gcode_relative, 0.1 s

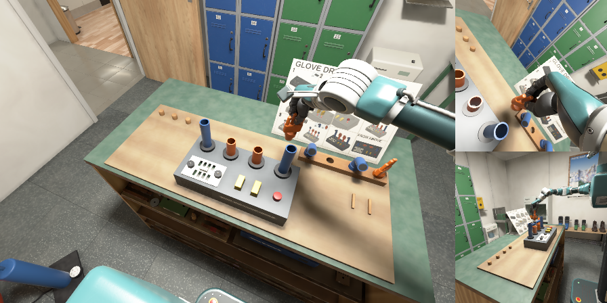R 599 23 258, 9 3 -100, 90 43 9, 3, tips 15 37 124, 24 55 125, 6 56 125, -10 43 56, -22 42 51. Base. Camera 123 26 660, 56 25 -79, 40 -92 0

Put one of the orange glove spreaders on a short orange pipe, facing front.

G91 G1 X-10.9 Y22.2 Z5.8 A0.2 B-0.6 C-3.4 S0.0
